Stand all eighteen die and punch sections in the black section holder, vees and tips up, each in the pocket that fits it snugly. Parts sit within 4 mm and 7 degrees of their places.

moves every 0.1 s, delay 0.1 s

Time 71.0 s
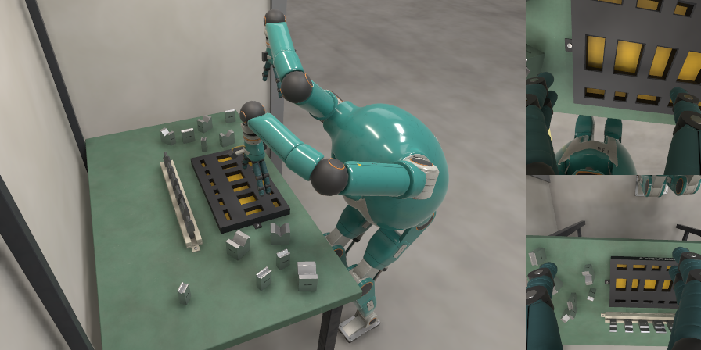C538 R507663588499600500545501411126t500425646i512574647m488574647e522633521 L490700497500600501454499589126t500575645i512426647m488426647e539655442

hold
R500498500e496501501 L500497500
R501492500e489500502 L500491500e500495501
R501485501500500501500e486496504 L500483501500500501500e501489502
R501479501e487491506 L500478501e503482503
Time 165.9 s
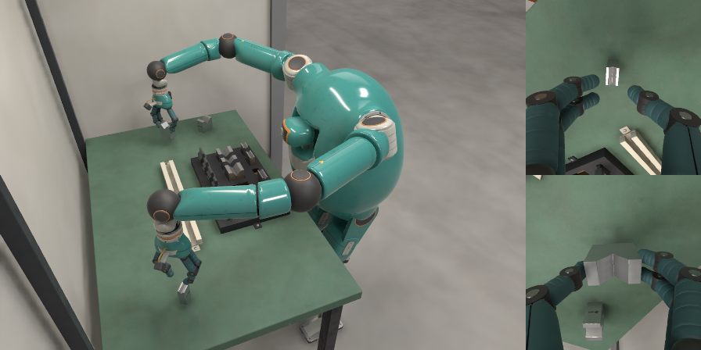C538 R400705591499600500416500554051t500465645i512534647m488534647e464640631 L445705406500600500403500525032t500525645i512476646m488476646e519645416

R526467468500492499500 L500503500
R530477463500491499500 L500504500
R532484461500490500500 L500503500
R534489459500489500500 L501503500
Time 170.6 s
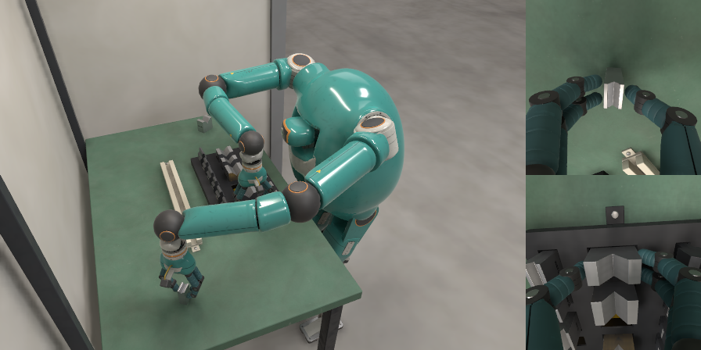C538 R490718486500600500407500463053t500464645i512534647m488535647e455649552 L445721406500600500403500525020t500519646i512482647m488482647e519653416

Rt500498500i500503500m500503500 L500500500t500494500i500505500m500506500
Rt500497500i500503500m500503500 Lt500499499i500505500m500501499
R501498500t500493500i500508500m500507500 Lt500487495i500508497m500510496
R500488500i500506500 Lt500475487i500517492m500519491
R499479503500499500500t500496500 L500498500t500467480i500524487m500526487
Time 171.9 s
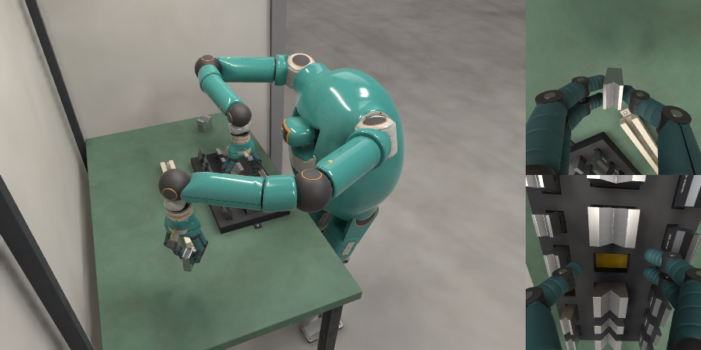C538 R478709514500600500413500451069t500456645i512543647m488543647e448643586 L451697422499600500402499518013t500515645i512485646m488485646e526639411

R483500543500495500500e506493549 L517490549500493499500
R483500543500495500500e510494549 L517494550501493500500
R482500543501495500500 L518497549501493500500
R483499543501495500500 L517498549500493500500
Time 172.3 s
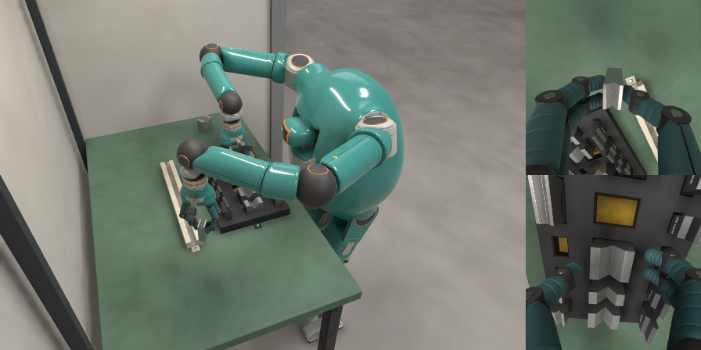C538 R470709533500600500417500445069t500456645i512543647m488543647e452640608 L458693443500600499400500507013t500515645i512485646m488485646e526636412

R483500543501495500500 L517500549500493499500
R483500543500494500500 L517499549501493499500
R483500542500494500500 L518499549501493500500
R483500543501495501500 L518500550500493500500
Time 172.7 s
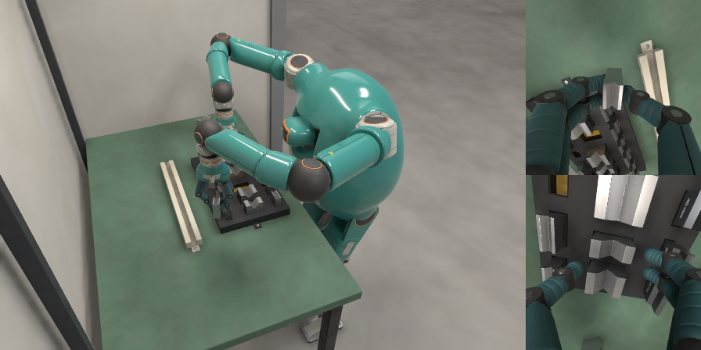C538 R462709552501600499422500438069t500456645i512543647m488543647e462637629 L465693465500600499400500496013t500515645i512485646m488485646e521635416

R483500542501495501500 L517500549500493500500e482494519
R482500543501495500500 L518500549501493500500e482493522
R482500543500495500500 L518499549501493500500
R483500543500495500500 L517498549500493500500
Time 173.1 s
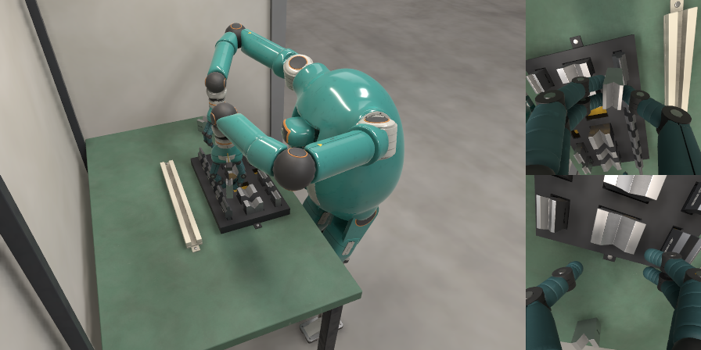C538 R455709568500600500426500433069t500456645i512543647m488543647e472634640 L472693485500600499401500487013t500515645i512485646m488485646e515633423

R484500543501495500500 L517500549500493499500
R483500543501495500500 L517500549500493500500
R483500543500495500500 L517501549500493500500
R483500543500494500500 L517502549501494500500
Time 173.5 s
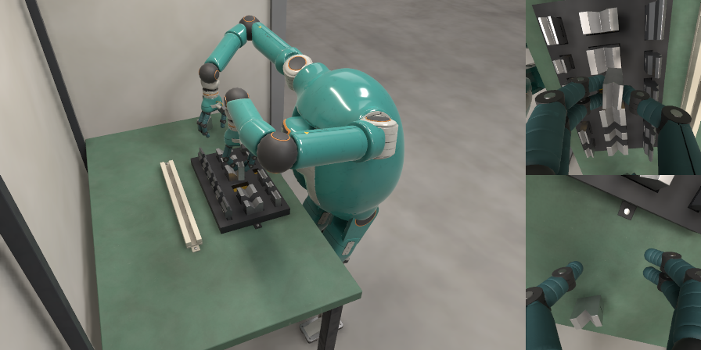C538 R446709590500600500432500427069t500456645i512543647m488543647e487629651 L481693510500600499403500475013t500515645i512485646m488485646e503631441

R483500542500494500500 L517504548501493500500
R482501542500495500500 L517507548500493500500
R483502543501495501500 L515515544500494500500t500470483i500525488
R484503541501495501500 L513524537501495500500
